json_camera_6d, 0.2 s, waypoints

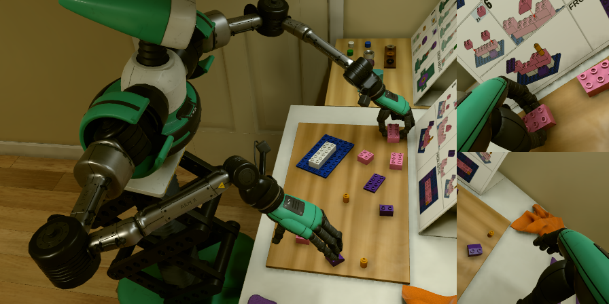R 153 179 1007, 14 76 64, 96 5 -28, 96, tips 15 -12 123, 21 106 124, 4 106 125, -13 107 122, -28 104 102. L 474 -55 1456, 14 76 63, -97 -3 25, 29, tips 15 -23 125, 24 -67 126, 7 -68 126, -10 -40 66, -22 -39 60. Base. Camera 1743, -14 -76 -64
{"right": {"position": [0.153, 0.179, 1.007], "rotation": [0.242, -0.653, 0.718, 0.960, 0.052, -0.277], "gripper": 0.096, "thumb": [0.015, -0.012, 0.123], "index": [0.021, 0.106, 0.124], "middle": [0.004, 0.106, 0.125], "ring": [-0.013, 0.107, 0.122], "little": [-0.028, 0.104, 0.102]}, "left": {"position": [0.474, -0.055, 1.456], "rotation": [-0.213, 0.649, -0.730, -0.967, -0.032, 0.253], "gripper": 0.029, "thumb": [0.015, -0.023, 0.125], "index": [0.024, -0.067, 0.126], "middle": [0.007, -0.068, 0.126], "ring": [-0.010, -0.040, 0.066], "little": [-0.022, -0.039, 0.060]}, "base": [0.000, 0.000, 0.000]}

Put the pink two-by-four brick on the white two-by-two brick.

{"right": {"position": [0.153, 0.179, 1.007], "rotation": [0.242, -0.653, 0.718, 0.960, 0.052, -0.277], "gripper": 0.096, "thumb": [0.015, -0.012, 0.123], "index": [0.021, 0.106, 0.124], "middle": [0.004, 0.106, 0.125], "ring": [-0.013, 0.107, 0.122], "little": [-0.028, 0.104, 0.102]}, "left": {"position": [0.471, -0.060, 1.451], "rotation": [-0.213, 0.649, -0.730, -0.967, -0.033, 0.252], "gripper": 0.013, "thumb": [0.016, -0.036, 0.122], "index": [0.023, -0.061, 0.124], "middle": [0.006, -0.062, 0.124], "ring": [-0.010, -0.040, 0.065], "little": [-0.021, -0.039, 0.059]}, "base": [0.000, 0.000, 0.000]}
